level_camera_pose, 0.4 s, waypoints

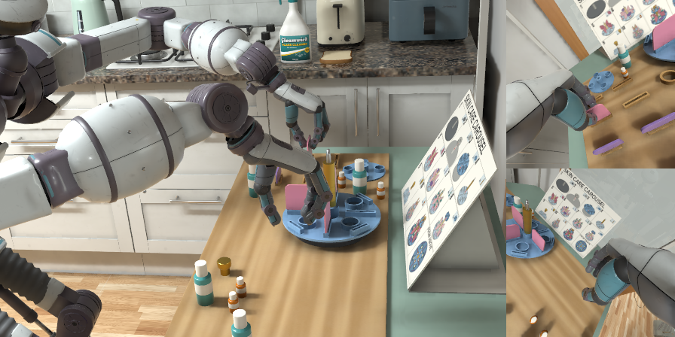R 18 608 1095, -1 100 0, 99 1 14, 38, tips 21 29 153, 34 87 155, 9 87 155. L 88 744 1732, 7 100 -1, -98 7 19, 6, tips 22 -43 153, 34 -69 155, 9 -70 154. Base. Camera 821, -4 42 90, 100 8 0
R504652524499600500599501514038t500500500i500500500m500500500 L522686683507600499402507519006t500500500i500500500m500500500 B500500500

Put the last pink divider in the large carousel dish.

L522685683507600499402507519000t500494500i500504500m500504500
